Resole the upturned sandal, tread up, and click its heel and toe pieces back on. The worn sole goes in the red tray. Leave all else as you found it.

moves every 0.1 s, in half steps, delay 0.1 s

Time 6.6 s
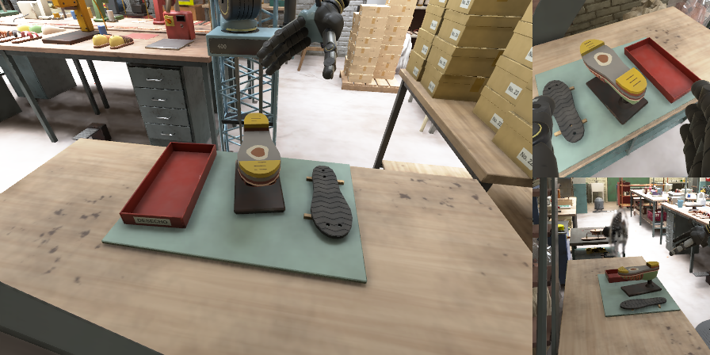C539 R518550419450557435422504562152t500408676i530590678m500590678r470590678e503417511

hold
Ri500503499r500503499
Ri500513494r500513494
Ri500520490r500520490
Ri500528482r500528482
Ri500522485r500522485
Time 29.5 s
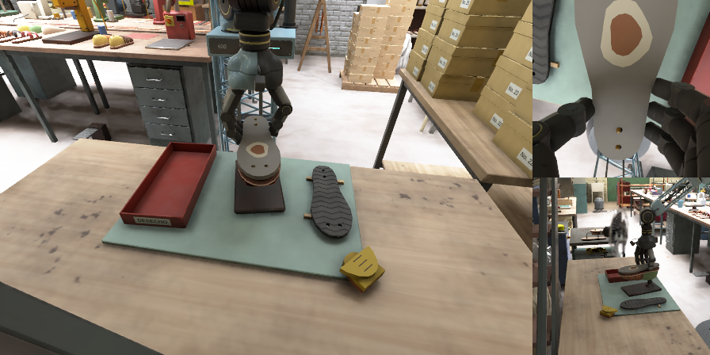C539 R494576387501600501400501492058t500458676i530541678m500539678r470539677e519444480

R500476500
R498484501
R500490500
hold
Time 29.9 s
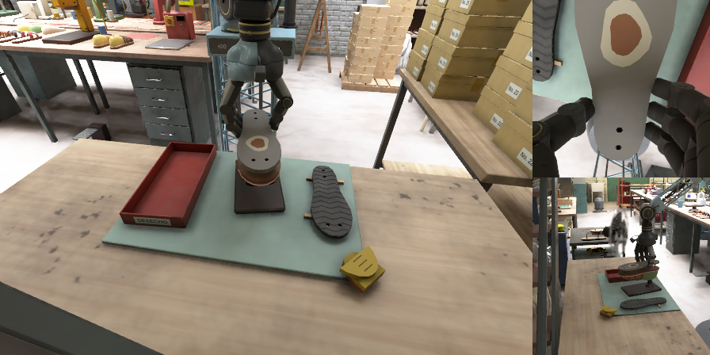C539 R494573387501600501400501492058t500458676i530541678m500539678r470539678e519443481

hold
R496488501
R488476501
R462474503500504500500
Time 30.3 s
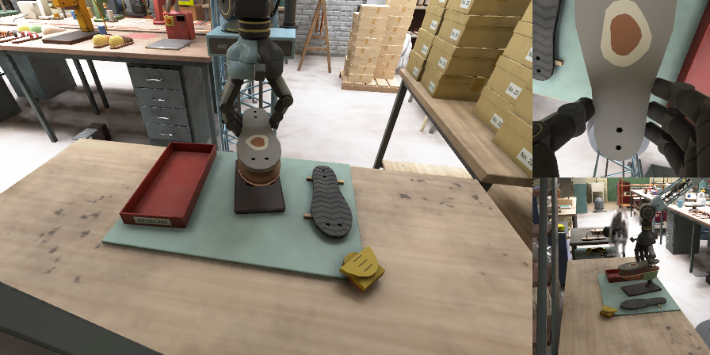C539 R493571387500600501400501492058t500458676i530541678m500539678r470539678e518442482

R432484506500506500500
R408504507500508500500
R399518509502508499500
R402536509503508500500
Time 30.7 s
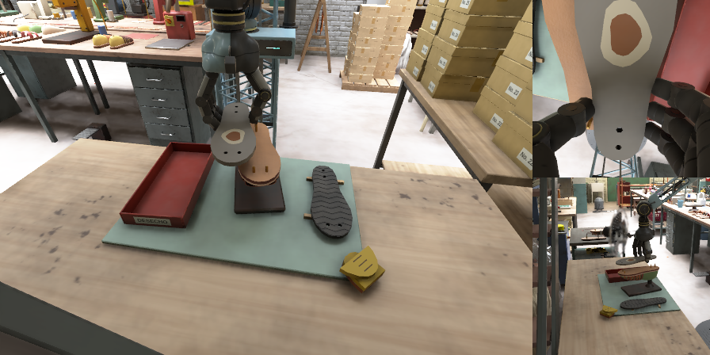C539 R477571389501600502400501497058t500458676i530541678m500539678r470539678e511441479

R408552507503508500500
R413562508501508502500
R416566508501508502500
R419568509502508499500
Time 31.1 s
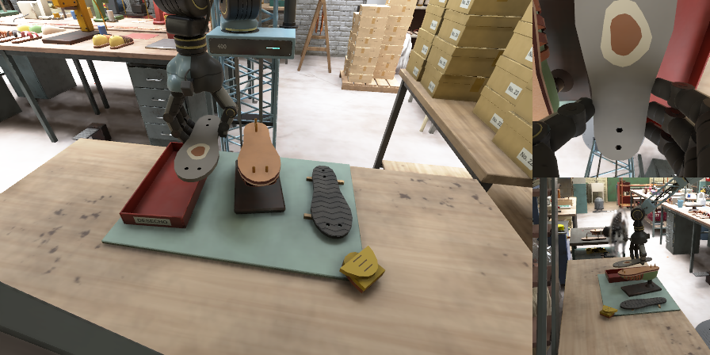C539 R457586391501600505400500504058t500458676i530541678m500539678r470539678e504447469

R422570506502508499500
R434572505500506500500
R449570506498506501500
R472558503
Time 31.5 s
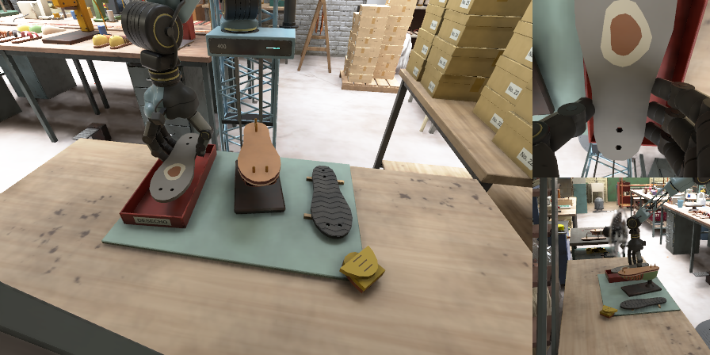C539 R445599392501600507400501508058t500458676i530541678m500539678r470539678e496456460

R490544500498502501500
R500530500
R500524500500500500500t500520496i500488498m500489499r500490499
Rt500507499i500496500m500496500r500497500
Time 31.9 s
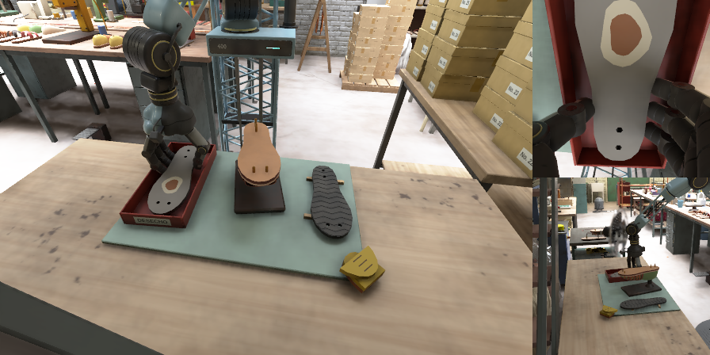C539 R443608392501600507400501509059t500457676i530541678m500539678r470539678e494461456

R500504500t500499500i500501500m500501500r500501500
hold
Rt500499500i500501500
Rm500501500r500501500
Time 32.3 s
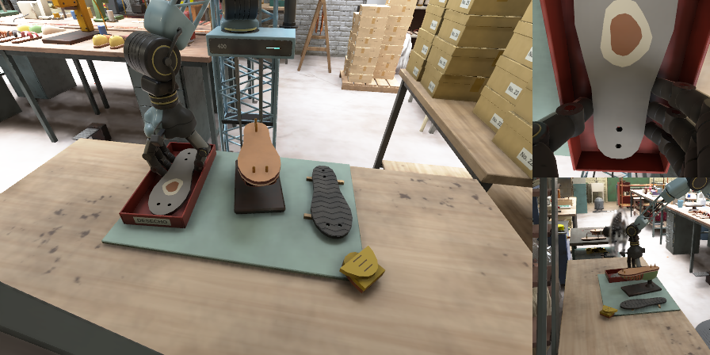C539 R444608392501600507400501509062t500455676i530542679m500541678r470541678e494462456

Rt500498500i500503500m500503500r500503500
Rt500496500i500505500m500506500r500505500
Ri500504499m500505500
hold
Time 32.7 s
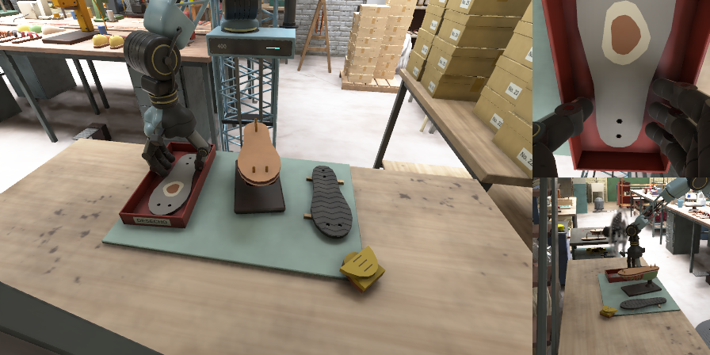C539 R444607392501600507400501508069t500453676i530544678m500546678r470545678e494461456

hold
Ri500504500
Rt500497500
hold
Rt500496500i500505500
hold
Ri500506500
R500498500t500495500
R500486500
R500470500500500500500t500495500i500506500
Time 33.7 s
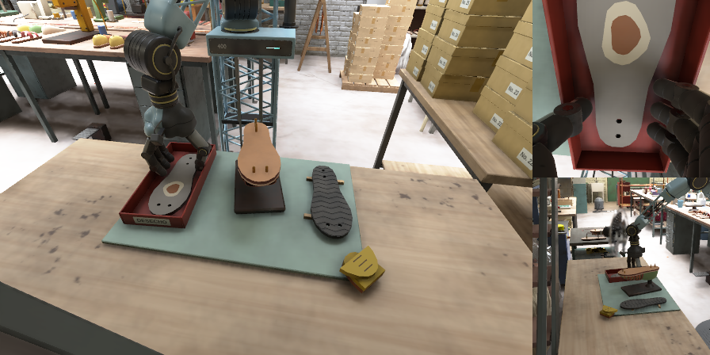C539 R444606392501600506400501508072t500451676i530549678m500546678r470546678e494461457

R500442500i500502500
R498420501t500497500m500503500r500503500e513460530
R498398501t500496500i500503500m500506500r500507500
R504392499t500493500i500506500m500509500r500510500
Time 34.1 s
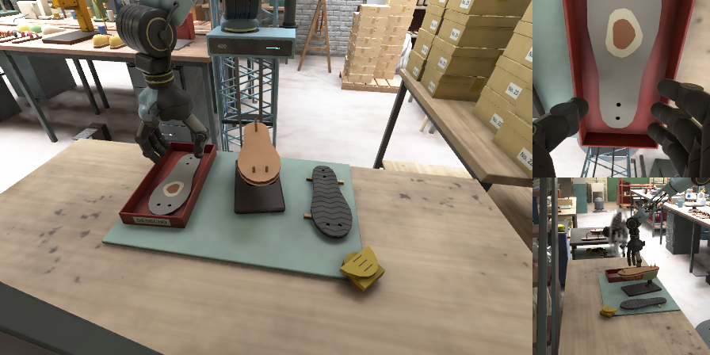C539 R443592392501600506400500508077t500448676i530550678m500548678r470548678e496453463

R518392494500500500500t500491500i500509500m500511500r500511500
R539402488t500490500i500509500m500510500r500510500
R573428480500498500500t500493500
R597454472i500504500
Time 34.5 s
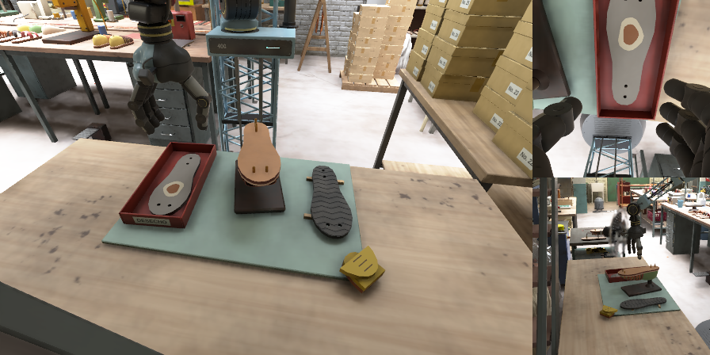C539 R451572389501600505400501508098t500438676i530560678m500560678r470560678e501444472

R610480469500498500500
R611492468498500501500
R613500470
R613500467497498500500
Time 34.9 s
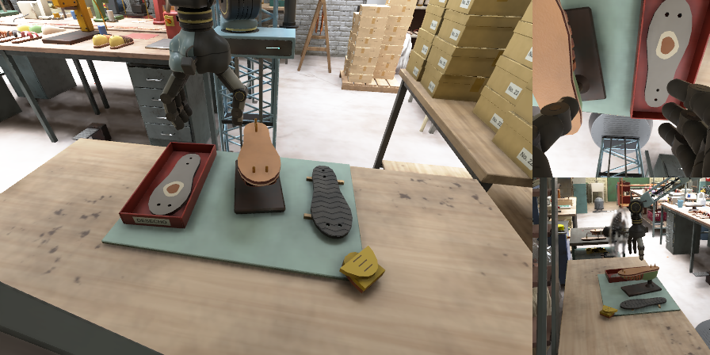C539 R477569382500600505400500508101t500437676i530561678m500561678r470561678e511445474

R613502467
R611500468
R611500468497500500500
R611500468
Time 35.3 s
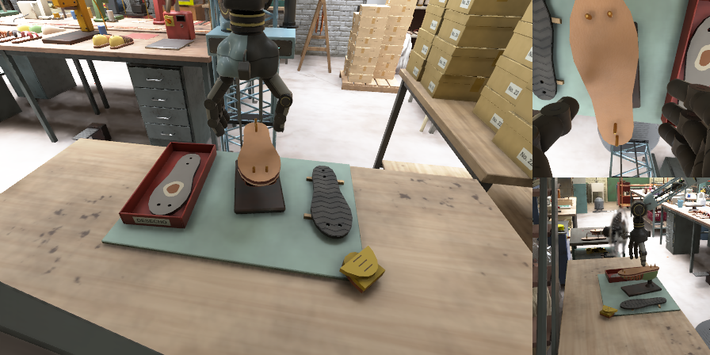C539 R500569375500600503400500507101t500437676i530561678m500561678r470561678e521449475

R613500470
R613502470499498498500
R611508468497498500500
R610518469
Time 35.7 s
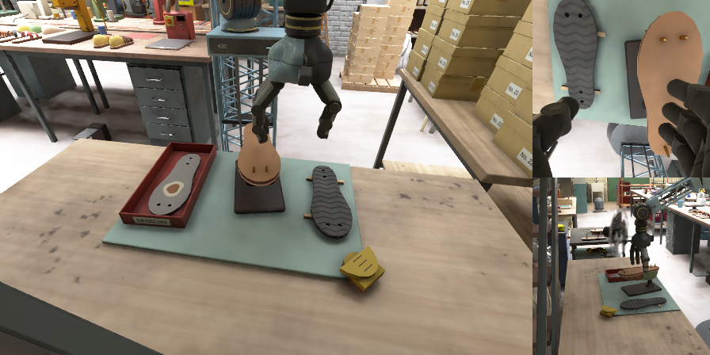C539 R523570369500600502400499506101t500437676i530561678m500561678r470561678e530456474

R599540472
R583566474496498498500
R552592483
R525606493
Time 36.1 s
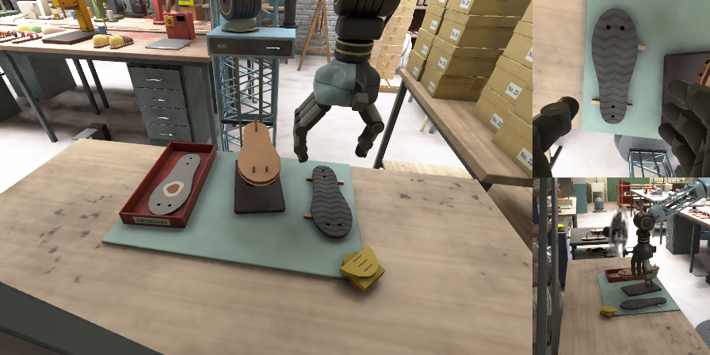C539 R538584364500600501400500505101t500437676i530561678m500561678r470561678e537468470

R506608498
R497600500
R496574501
R498548501
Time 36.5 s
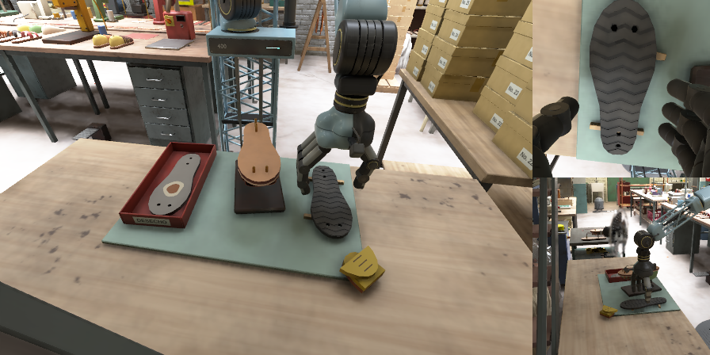C539 R538602364500600501400500505101t500437676i530561678m500561678r470561678e539478466

R500520500
R500506500
hold
hold
R498510501
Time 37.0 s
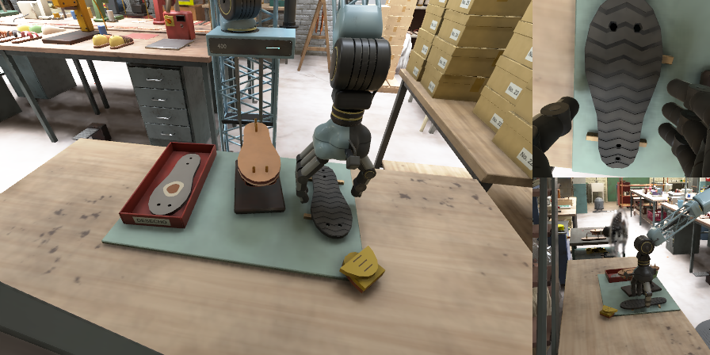C539 R538604364500600501400500505101t500437676i530561678m500561678r470561678e539480465

R498520501
R498528501
R500524500
R500516500
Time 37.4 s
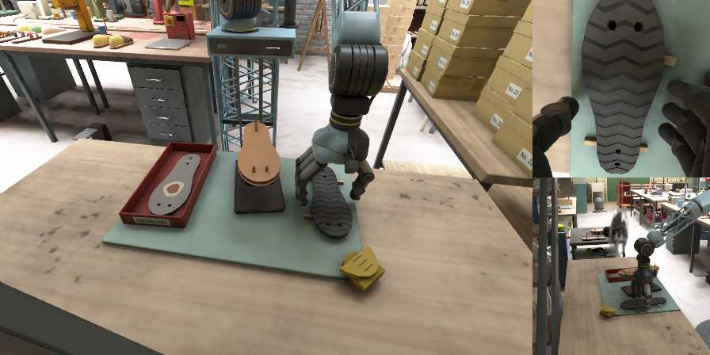C539 R538609364500600501400500505101t500437676i530561678m500561678r470561678e539482464

hold
hold
Rt500504500i500498500m500499500r500498500
Rt500508500i500494500m500495500r500494500
Rt500511500i500491500m500492500r500491500
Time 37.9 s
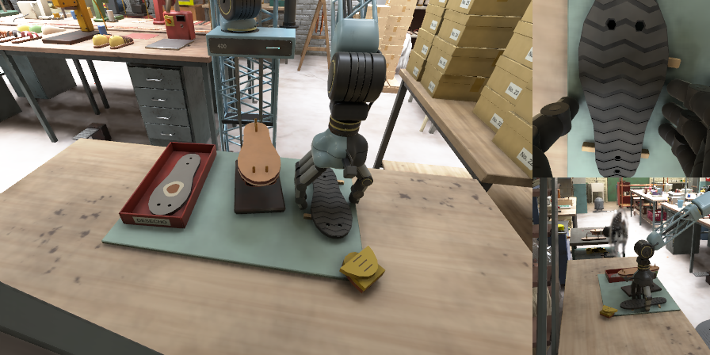C539 R538610364500600501400500505099t500438676i530561678m500560678r470560678e539483464

Rt500510500i500489500m500489500r500489500
Rt500507500i500489500m500489500r500489500
Rt500505500i500499500m500488500r500488500
Rt500506500i500501500m500488500r500489500
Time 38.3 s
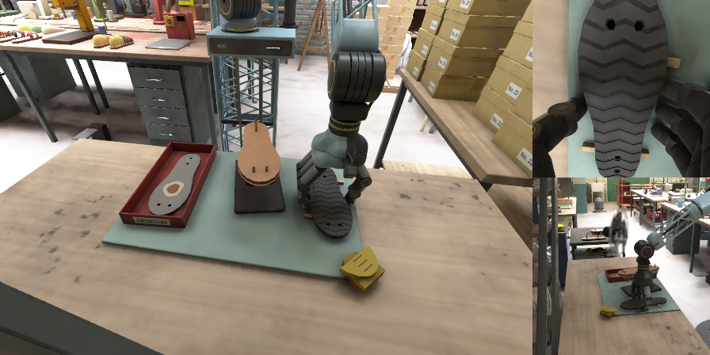C539 R538610364500600501400500505076t500448676i530551678m500547678r470546678e539483464

Rt500504500i500497500m500500499r500499500
Rt500514498i500491499m500497499r500498499
Rt500523496i500486499m500491498r500494499
R498498501t500525496i500486499m500488499r500492499
R497490500t500527495i500481499m500484498r500489499
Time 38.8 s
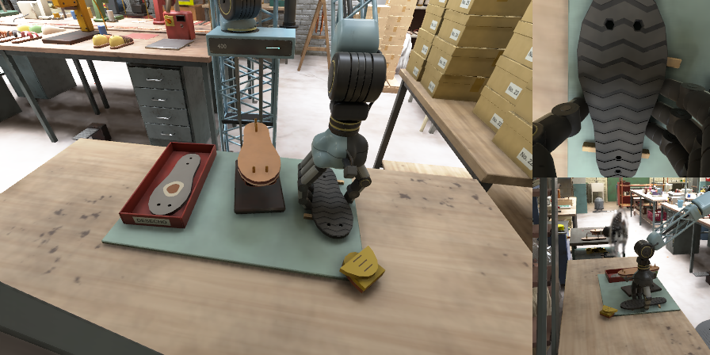C539 R538610364500600501400500505071t500451676i530551678m500546678r470541677e539483464

R497480500i500481498r500489498
R500472500i500480498m500483498
R500472500r500489498
R500480500
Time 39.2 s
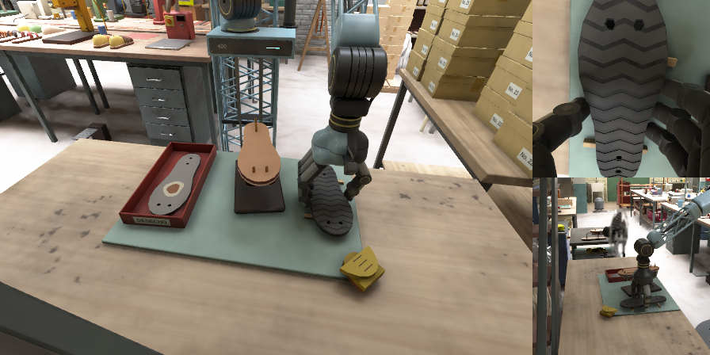C539 R538606364500600500400500505070t500452676i530551678m500545678r470541678e539480465

hold
hold
hold
R498484501
R496468501
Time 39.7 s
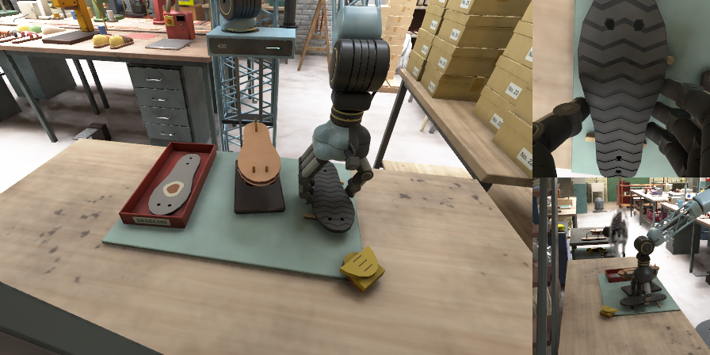C539 R538605364500600501400500505070t500452676i530551678m500545678r470541678e539480465

R485442504498498501500
R475424507498496501500
R466406508500496500500
R460398510500496500500
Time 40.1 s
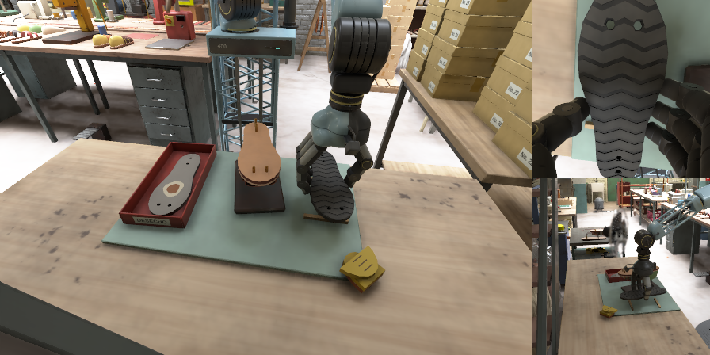C539 R535593365500600500400500503070t500452676i530551678m500545678r470541678e537470469

R450400513500494500500
R441408515500494500500
R426424518502494499500
R410442520501494502500
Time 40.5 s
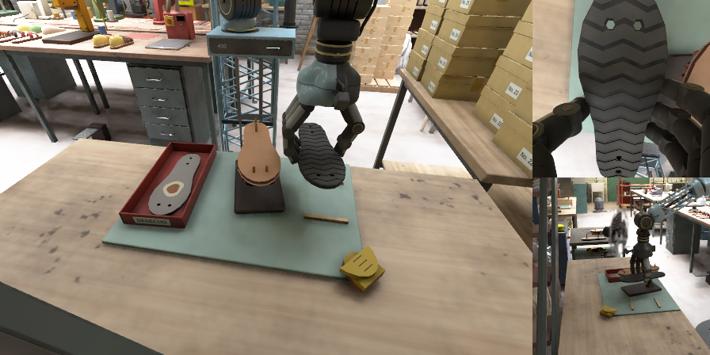C539 R522572368500600500400500499070t500452676i530551678m500545678r470541678e530457474

R400466523501494502500
R397484526500494500500
R403502524500494500500
R416508521
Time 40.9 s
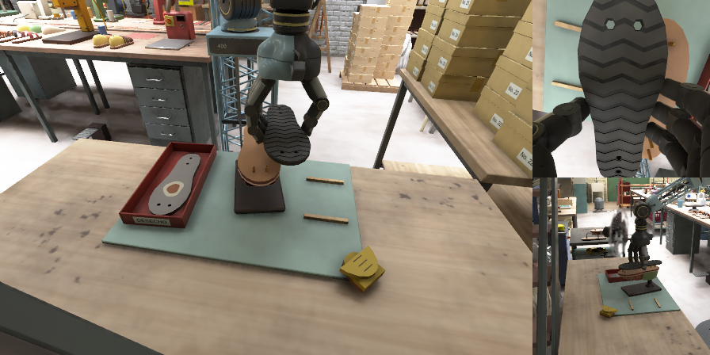C539 R504568373501600499400500495070t500452676i530551678m500545678r470541678e521449476

R450518513501498502500
R479520506
R498516501
hold
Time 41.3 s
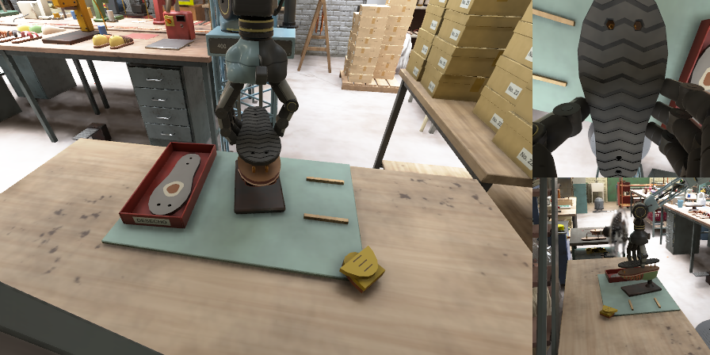C539 R495572375500600500400500493070t500452676i530551678m500545678r470541678e519449474

hold
hold
R502504499
R503512500
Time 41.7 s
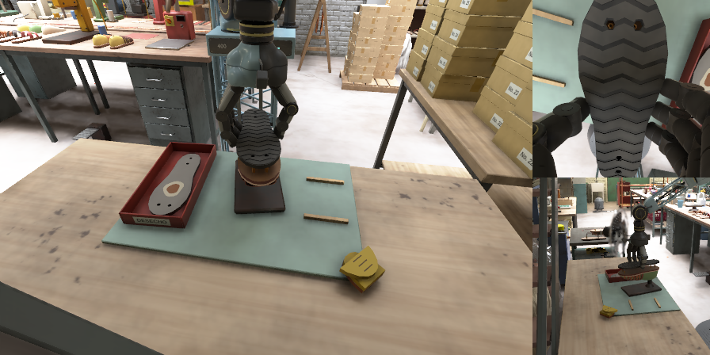C539 R495573375500600500400500494070t500452676i530551678m500545678r470541678e519449474

R501518502
R500518500
R500518500
R500518500
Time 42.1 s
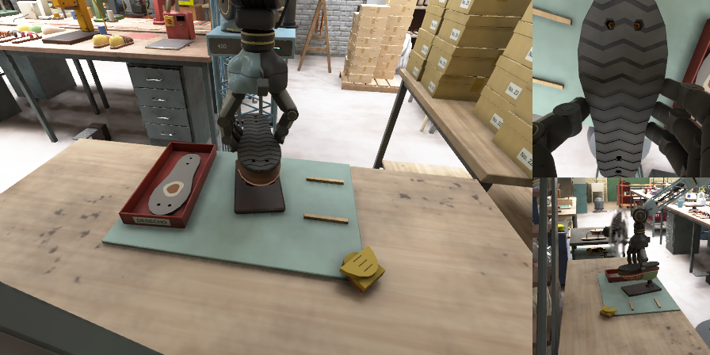C539 R495577375500600500400500494070t500452676i530551678m500545678r470541678e520451473

R501516502
R498512501
R498506501
hold
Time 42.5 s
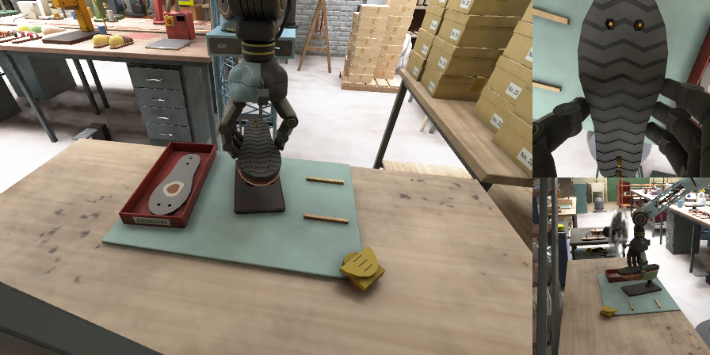C539 R495580375500600500400500494070t500452676i530551678m500545678r470541678e520453472

hold
R500500500t500522497i500487500m500487499r500496500
Rt500504503i500509503m500501503r500513503
Rt500482506i500538499m500517504r500549500
Rt500464503i500559487m500537501r500567490
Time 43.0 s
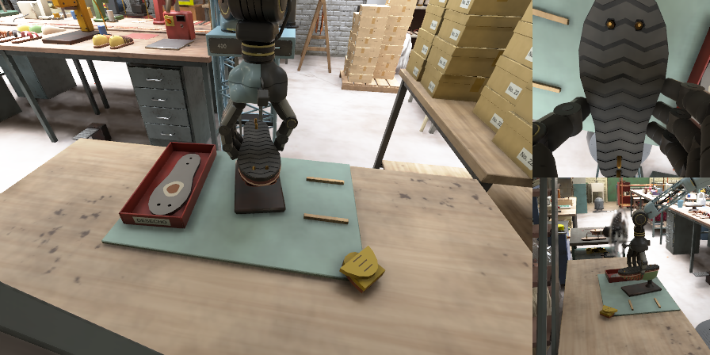C539 R495580375500600500400500494086t500445680i530573681m500555682r470570682e520452472

Rt500458498i500553483m500540497r500560482
Rt500469495i500534484r500539479
Rt500486496i500520486r500520485
Rt500493497i500512491r500512491
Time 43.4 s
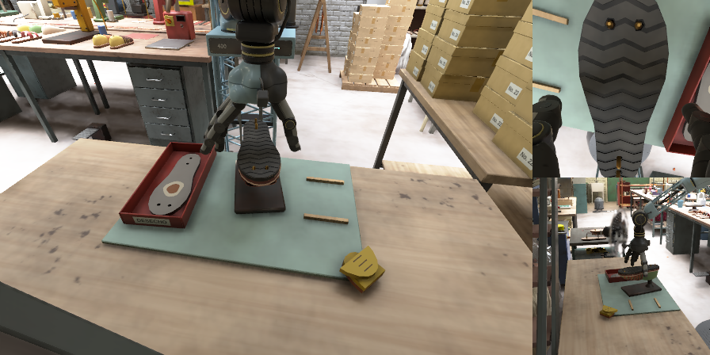C539 R495580375500600500400500494152t500411678i530619662m500589678r470619661e520453472

Rt500495498
R500494500t500497499
R500482500
R504466495498498501500
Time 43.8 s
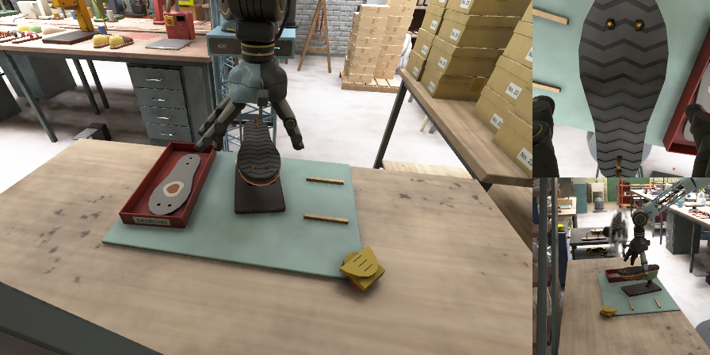C539 R495579375500600500400500494152t500407676i530623658m500590678r470625657e520452472

R514452485494496499500
R533456465487490500500t500503500m500496500
R552476443479482499500t500507500m500493500
R566500428475478497500t500510499m500490500
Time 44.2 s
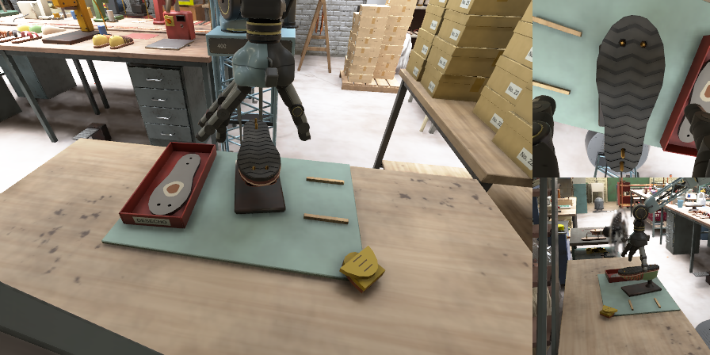C539 R501571368500600491401499487152t500411677i530623658m500586678r470625657e521450475

R568512421472476496500t500510499m500490500
R566520422471476495500t500509499m500490500
R568530424470476493500t500508500m500490500
R566540425470476490500t500507500m500489500
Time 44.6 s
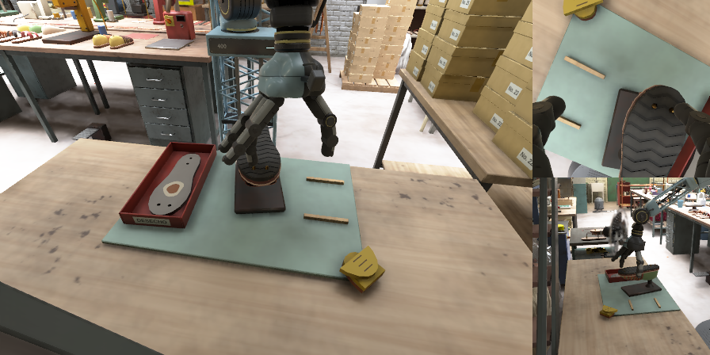C539 R515575352506596473405498470127t500422676i530623658m500573678r470625657e521454471

R562550426470476490500t500507500m500489500
R558554428472476489500t500507500m500489500
R558558431470476487500t500507500m500489500
R555560431472476486500t500508500m500496500
